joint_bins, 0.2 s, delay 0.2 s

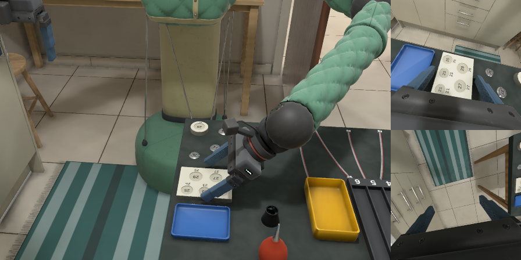R joints 98 43 -87 89 -84 98 -131, 855 -230 254, -1 0 -100, 3 100 0, 106. L joints 81 37 -91 72 127 -60 110, 948 159 27, 0 -71 -71, -100 0 0, 96. Torso joints 581. Camera 1536 179 600, -79 -7 -61, -9 100 0

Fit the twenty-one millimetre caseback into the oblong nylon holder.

123 118 128 117 136 129 154 220 135 127 122 128 119 111 119 131 130
